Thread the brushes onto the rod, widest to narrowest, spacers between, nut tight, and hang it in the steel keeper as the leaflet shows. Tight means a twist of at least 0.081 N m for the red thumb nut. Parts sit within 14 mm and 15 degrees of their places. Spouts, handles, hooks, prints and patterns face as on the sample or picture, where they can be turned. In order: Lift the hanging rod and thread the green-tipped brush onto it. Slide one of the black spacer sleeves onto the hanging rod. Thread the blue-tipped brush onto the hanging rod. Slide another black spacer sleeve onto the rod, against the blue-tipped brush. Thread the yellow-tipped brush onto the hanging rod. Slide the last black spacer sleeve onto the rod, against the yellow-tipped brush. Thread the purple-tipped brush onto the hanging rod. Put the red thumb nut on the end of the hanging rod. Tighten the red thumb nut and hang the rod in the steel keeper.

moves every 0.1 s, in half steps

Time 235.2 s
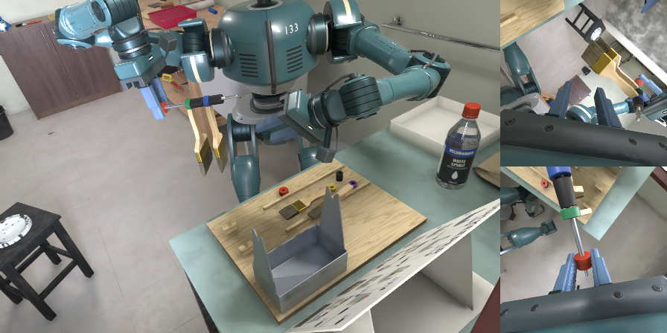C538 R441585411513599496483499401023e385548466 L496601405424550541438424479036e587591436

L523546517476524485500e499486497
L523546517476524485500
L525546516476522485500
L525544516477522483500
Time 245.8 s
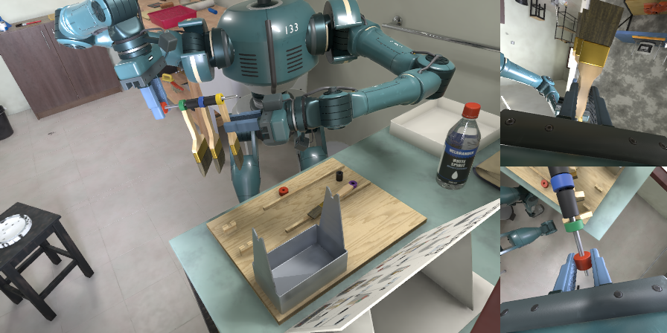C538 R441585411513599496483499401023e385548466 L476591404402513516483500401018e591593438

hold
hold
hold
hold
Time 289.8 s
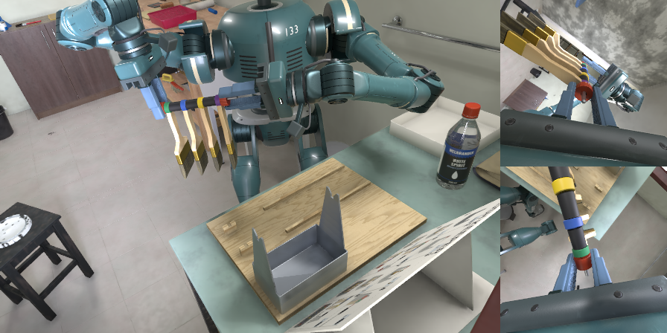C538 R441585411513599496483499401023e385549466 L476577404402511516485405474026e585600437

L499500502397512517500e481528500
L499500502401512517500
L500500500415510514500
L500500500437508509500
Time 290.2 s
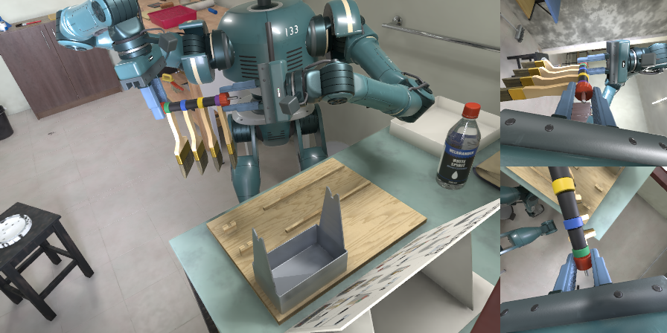C538 R441585411513599496483499401023e385549466 L476577404402511516496409541026e582606437

L500498500465504506500
hold
hold
L499500502500500500515
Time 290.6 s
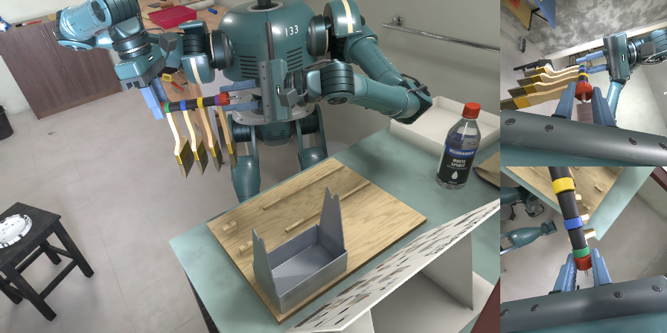C538 R441585411513599496483499401023e385549466 L476577404402511516498413550026e581607437

hold
L500500500
hold
L500500500504500500500
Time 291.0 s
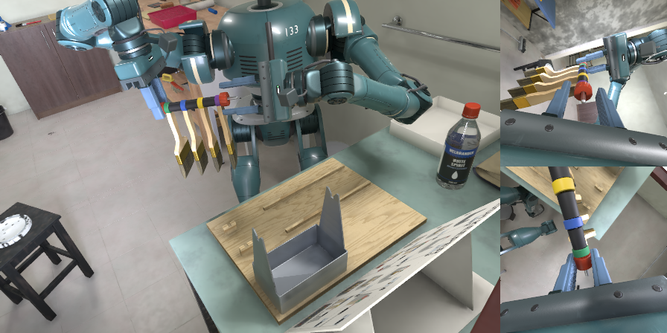C538 R441585411513599496483499401023e385549466 L476577404402511516498413550041e581607437

L500500500525498497500e510488499
L502500501550494492500
L502498501575492486500
L500500500593490484500
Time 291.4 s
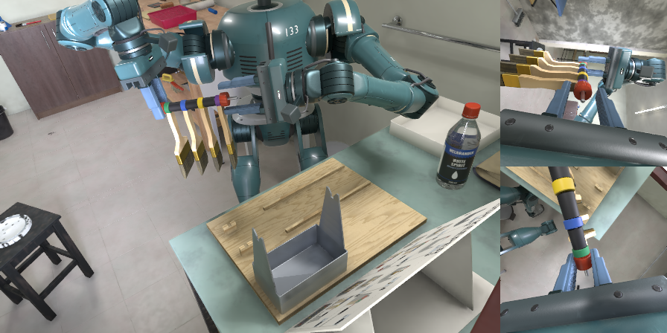C538 R441585411513599496483499401023e385549466 L476577405402511516490401507041e583604437

L501500498601488484500
L502500501603488483500
L499500502603490483500
L500500500603490483500
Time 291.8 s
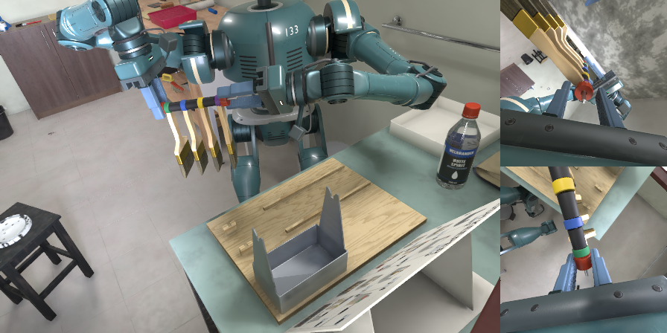C538 R441585411513599496483499401023e385549466 L476577405402511516481427434041e586598436

L500500500603488483500e514464500
L502500501603488483500
L502500501603488483500
L500500500603488483500
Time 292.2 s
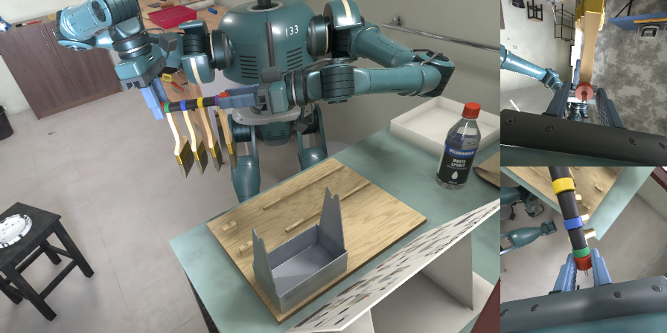C538 R441585411513599496483499401023e385549466 L476577405402511516484498401041e589591437

L500500500603488483500e511460502
L500500500603490483500
L500500500603490483500
L500500500603488483500
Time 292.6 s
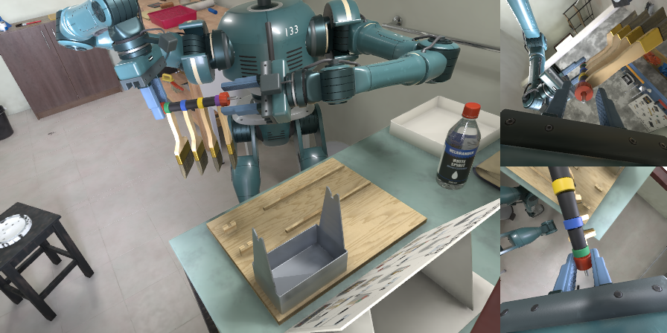C538 R441585411513599496483499401023e385549466 L476577405402511516496571429041e591583437

L502500501602488482500
L502500501603490483500e504458505
L500500500603490483500
L500500500602488482500
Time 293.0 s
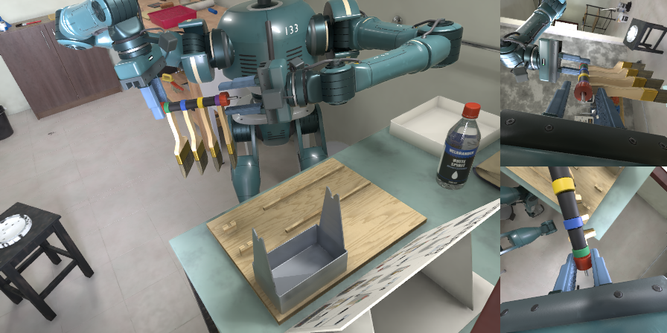C538 R441585411513599496483499401023e385549466 L476577405402511516511599501041e592574438

L500500500603488483500
L500498500603488483500
L500500500602490482500
L502500501602490482500
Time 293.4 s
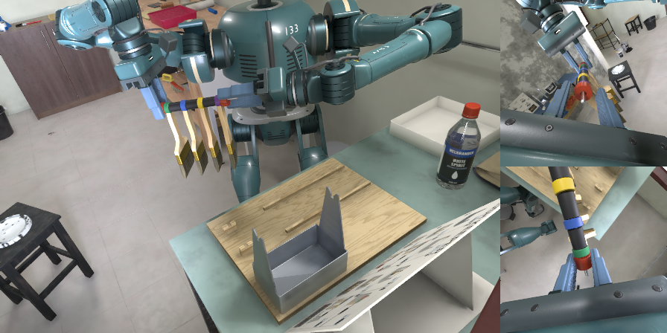C538 R441585411513599496483499401023e385549466 L476577405402511516519567571041e591567439

L502500501603488483500e490460508
L499500502603488483500
L499500502603490483500
L500500500603490483500
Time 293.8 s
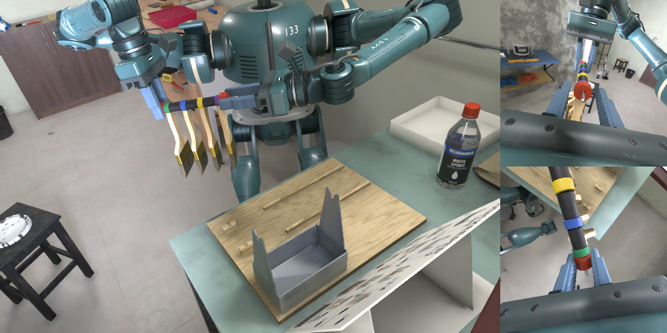C538 R441585411513599496483499401023e385549466 L476577405402510517516494599041e589559441

L501500498602488482500
L500498500602488482500
L499500502603488483500e480464509
L501500503605488484500
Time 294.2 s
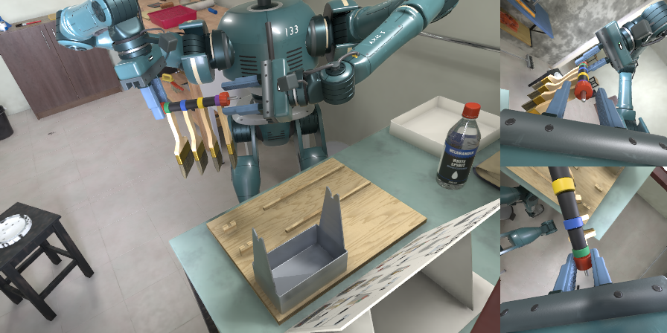C538 R441585411513599496483499401023e385549466 L476577405402511516502424565041e585551443

L500500500603490483500
L500500500598490484500
L500500500582490486500e480474509
L502500501563492491500
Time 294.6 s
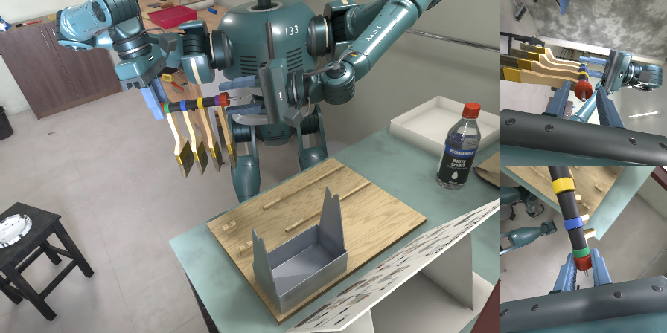C538 R441585411513599496483499401023e385549466 L477577405402511516490401502041e581545445

L500500500534496495500
L500500500511500498500
hold
L500500500498500499460
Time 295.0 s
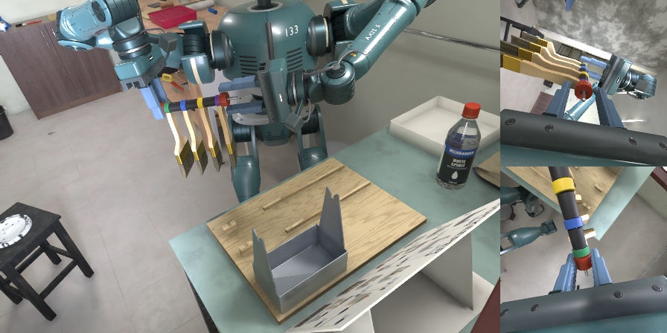C538 R441585411513599496483499401023e385549466 L476577405402511517488401492040e580544445

hold
hold
hold
L499500502496500502500
